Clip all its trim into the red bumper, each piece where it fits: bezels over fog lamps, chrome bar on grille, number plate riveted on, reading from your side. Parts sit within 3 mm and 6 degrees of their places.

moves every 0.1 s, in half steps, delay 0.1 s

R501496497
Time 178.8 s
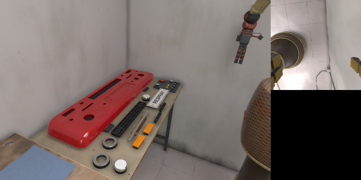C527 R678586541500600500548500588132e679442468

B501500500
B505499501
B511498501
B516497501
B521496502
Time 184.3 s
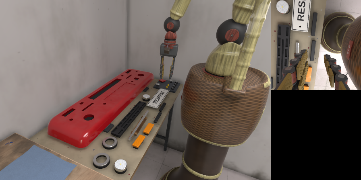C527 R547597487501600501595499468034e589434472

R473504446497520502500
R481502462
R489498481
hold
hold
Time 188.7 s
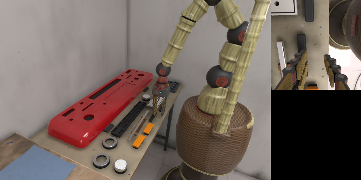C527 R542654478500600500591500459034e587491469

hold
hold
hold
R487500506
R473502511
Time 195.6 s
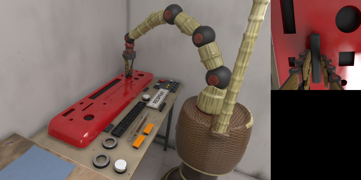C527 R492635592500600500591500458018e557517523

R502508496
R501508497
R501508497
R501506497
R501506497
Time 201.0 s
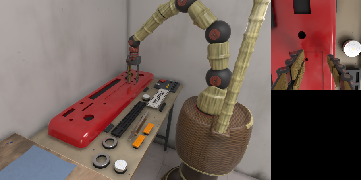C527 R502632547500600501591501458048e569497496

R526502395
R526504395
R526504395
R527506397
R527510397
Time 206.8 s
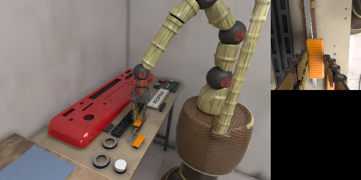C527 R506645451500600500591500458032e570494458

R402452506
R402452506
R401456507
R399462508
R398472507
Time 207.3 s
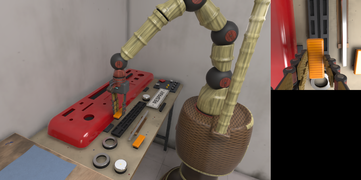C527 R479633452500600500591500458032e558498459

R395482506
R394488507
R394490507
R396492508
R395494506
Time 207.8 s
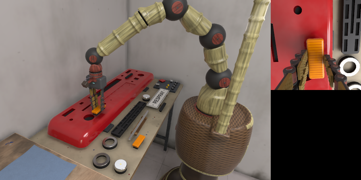C527 R453630454501600500591499458032e543507459

R395492506
R394492507
R399494508
R408500507
R430508504
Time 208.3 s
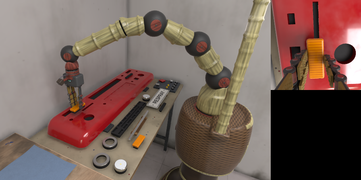C527 R424629455501600500591499458032e524525459

R456516503
R482514502
R497504502
hold
hold
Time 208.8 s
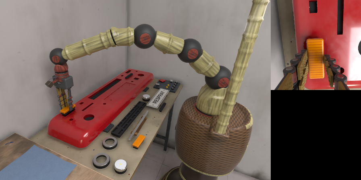C527 R413633456500600500591500458032e516537459

hold
R503498501
R503500501
R504502502
R506506501
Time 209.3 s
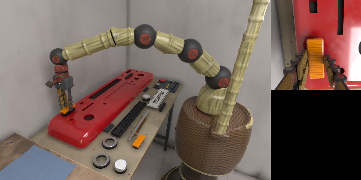C527 R413633456500600500591500458032e516537459

R506508501
R503508501
R503506501
R503506501
R503506501
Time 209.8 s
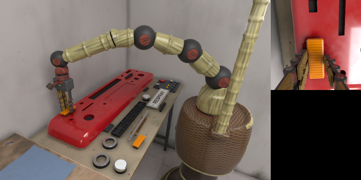C527 R413636456500600500591500458032e515538459

R504508502
R504508502
R504514502
R504518502
R504524502
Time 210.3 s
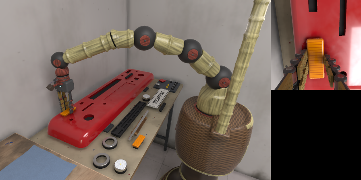C527 R413637456499600500591501458032e515539459

R504528502
R504532502
R503536501
R503542501
R503546501
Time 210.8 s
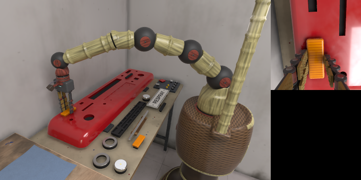C527 R413638456499600500591501458032e514541459

R503552501
R500500500
R501500502
hold
hold
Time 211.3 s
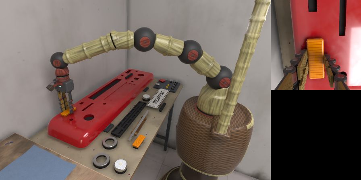C527 R413638456500600500591500458032e514540459

hold
hold
R503494501
R503492501
R503490501
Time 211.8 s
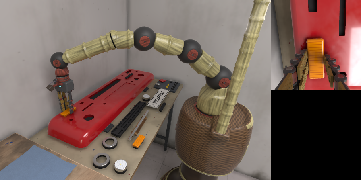C527 R413638456500600500591500458032e515539459

hold
hold
R506494501
hold
hold
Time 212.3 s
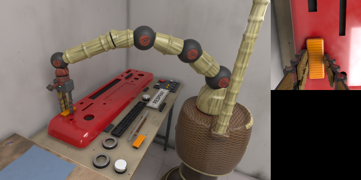C527 R413638456500600500591500458032e515538459

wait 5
R506496501500500500515
hold
hold
hold
hold
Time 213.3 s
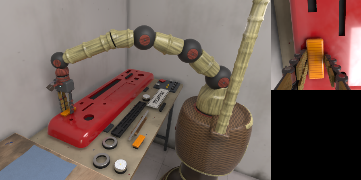C527 R413637456500600500591500458038e515538459

hold
R503492501
R503470501
R511450498
R543448488
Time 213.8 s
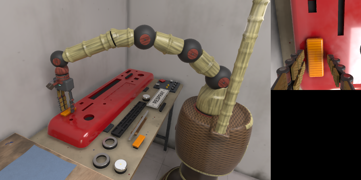C527 R414633455500600500591500458047e516536459

R576462477
R600478469500502500500
R607492466
R610504466
R610506466
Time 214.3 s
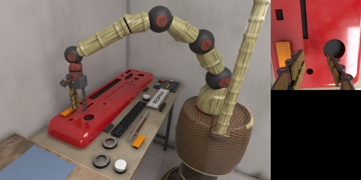C527 R438629448499600501590501457047e534514456

R610506466499502498500
R610504466
R610504466
R610508466
R610516466
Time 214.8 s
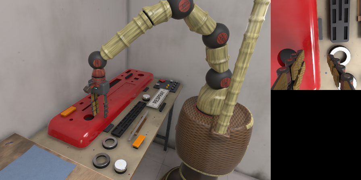C527 R467631438499600500590501456047e552501452

R607524466499502498500
R604532468
R602536469
R602540469499502498500
R600538469
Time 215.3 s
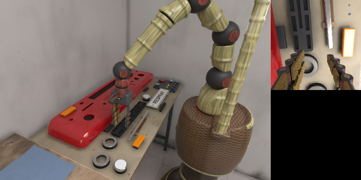C527 R494641429499600500589501455047e565496449

R593538470
R580536475
R555536484
R530532494
R512518499
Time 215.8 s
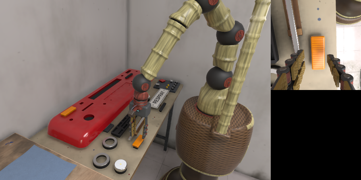C527 R511650424499600500589501455047e570496446

R504504499500502500500
hold
hold
R503504501
R503514501
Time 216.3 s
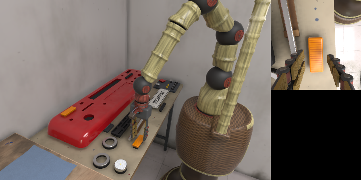C527 R512652424499600500589501454047e569497445

R503520501
R500520500
R501516502
R504512502
hold
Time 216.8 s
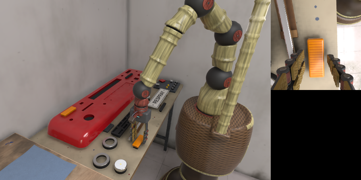C527 R512658424499600500589501454047e565501444

R503500501
hold
hold
R503496501500500500460
R503496501500500500460
R503496501500500500460
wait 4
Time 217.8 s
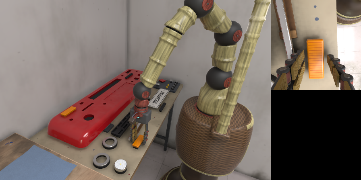C527 R512659424500600500589501454047e565501444

R503496501500500500460
R503496501500500500464
hold
hold
hold
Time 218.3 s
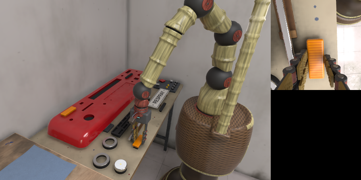C527 R512659424500600500589500454033e565501444

R501494502
R501478504
R500460514
R498450543
R495452574
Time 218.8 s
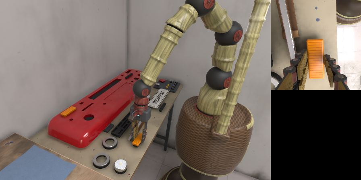C527 R511654426499600500589501454032e569497447

R492460595
R490466603
R490470606
R491470608
R491472608
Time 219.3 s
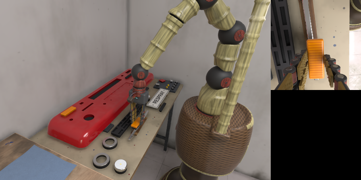C527 R508644451500600499589500454032e574493460

R491472608
R489470609503498501500
R489470609
R491470608
R491472608
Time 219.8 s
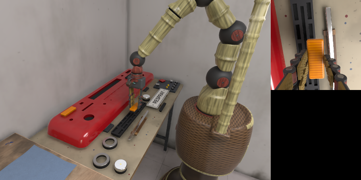C527 R505637480499600499589500454032e576491470

R489472609
R491474610502498499500
R491476610
R489480612
R489486612
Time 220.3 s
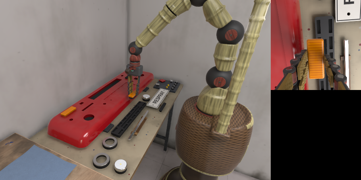C527 R503631505500600499589500455032e575491478

R489490612
R489492612503498501500
R489492612
R491494610
R491494610
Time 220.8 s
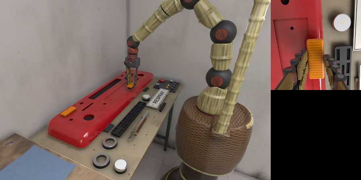C527 R499629535500600499590500456032e570495491

R491492610
R491492610
R489492612503498501500
R489494609
R489494609
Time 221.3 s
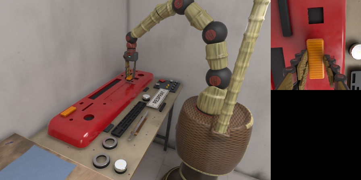C527 R496628567500600499590500457032e563505510

R489496609
R489496609
R490498606
R490496606
R489498604503498501500
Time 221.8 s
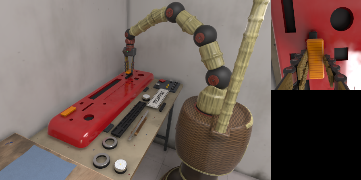C527 R493627594500600499590500457032e559516523

R490502599
R491508583
R495516557
R498524528
R500516507
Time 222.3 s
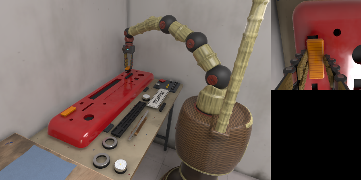C527 R490631619500600500590500457032e554535539

R501502497501500502500
hold
hold
hold
hold
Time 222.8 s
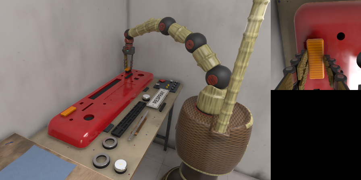C527 R490632619500600500590501457032e554535539

hold
R501496494
hold
hold
hold
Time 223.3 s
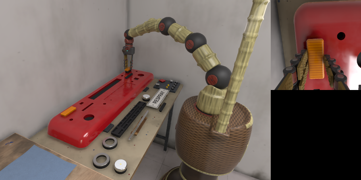C527 R490633619500600500590500457032e554535539

hold
R501500497
R499502496
R501506494
R502506496
R502508496
R501508497
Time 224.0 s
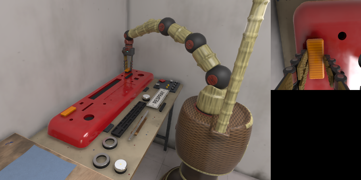C527 R490635619500600500590500457032e554536539

R501508497
R501506497
R502506496
R502506496
R502512496
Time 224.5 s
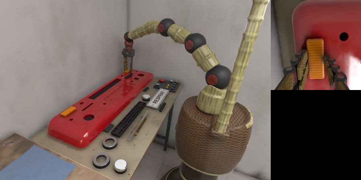C527 R490637619500600500590501457032e553537540

R502516496
R502522496
R502526496
R502532496
R502536496
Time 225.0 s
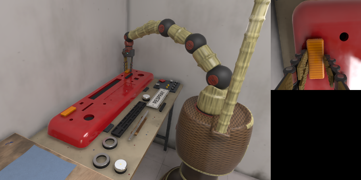C527 R490637619499600501590501457032e553538540

R502540499
R503544498
R503550498
R503554498
R501500502
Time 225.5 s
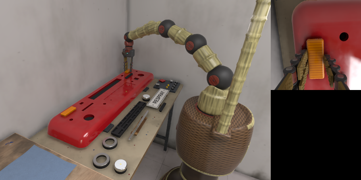C527 R490638619499600501590501457032e552540541

R500500500
hold
hold
hold
hold
R502496499
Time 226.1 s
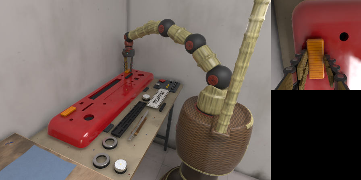C527 R490638619500600500590500457032e553538540

R501492497
R501490497
hold
hold
R502494496
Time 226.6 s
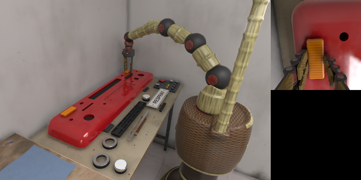C527 R490638619500600500590500457032e553537540

hold
hold
hold
R502494496500500500537
hold
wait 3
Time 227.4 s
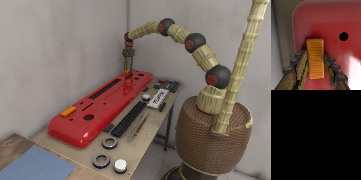C527 R490637619500600500590500457040e553536540

hold
hold
hold
hold
R502496496
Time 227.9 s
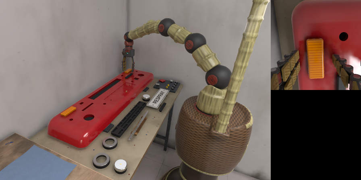C527 R490637619500600500590500457069e553537540

R502488496
R502470496
R508458483500504500500
R522464451500516500500
R535480420500526500500
R541488407500530500500
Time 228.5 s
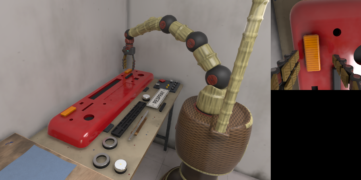C527 R492632615500600500588500453069e556530536

R543496403500530500500
R544500405499530498500
R544500405499530498500
R544498405499532498500
R545498402497532499500
